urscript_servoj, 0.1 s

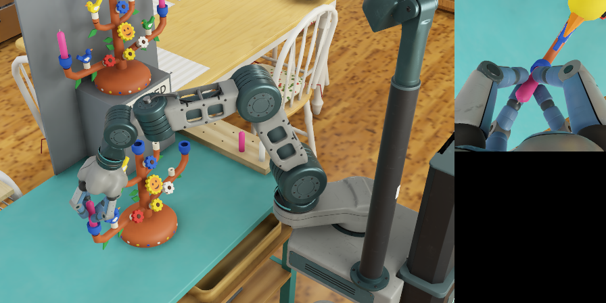R joints -46 -5 17 89 10 53 -125, 509 476 1042, 30 21 -93, -93 25 -25, 16, tips 0 -16 157, 18 0 157, 0 18 157, -17 0 157. Torso joints 575. Base. Camera -417 1143 2072, 49 -62 -62, -79 -61 -1
servoj([-0.8102, -0.0909, 0.2904, 1.5519, 0.1797, 0.9269, -2.1755])
rq_move(230)
set_thumb([0.000, -0.016, 0.157])
set_index([0.018, 0.000, 0.157])
set_middle([0.000, 0.018, 0.157])
set_ring([-0.017, 0.000, 0.157])
set_torso([0.575])
set_base([0.000, 0.000, 0.0000])

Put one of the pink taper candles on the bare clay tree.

rq_move(218)
set_thumb([0.000, -0.022, 0.157])
set_index([0.023, 0.000, 0.157])
set_middle([0.000, 0.023, 0.157])
set_ring([-0.022, 0.000, 0.157])
set_base([0.000, 0.000, -0.0001])
